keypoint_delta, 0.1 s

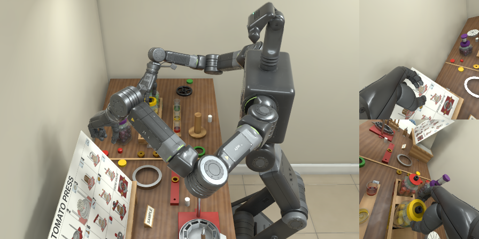R -139 1052 1443, 1 100 1, -46 1 -89, 52, tips 13 13 124, 24 80 125, 6 80 125, -10 40 63, -21 39 58. L -230 803 894, 0 100 0, 88 0 -48, 26, tips 14 -26 124, 24 -67 125, 6 -67 125, -10 -40 66, -22 -39 60. Base. Camera 1191, 0 63 78, 100 0 0

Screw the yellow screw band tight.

R501500500513500465483499534t505533492i499482497m500483496r500500498l501500499 L500500500504500498496500502t500500500i500500500m500500500r500500500l500500500 B500500500
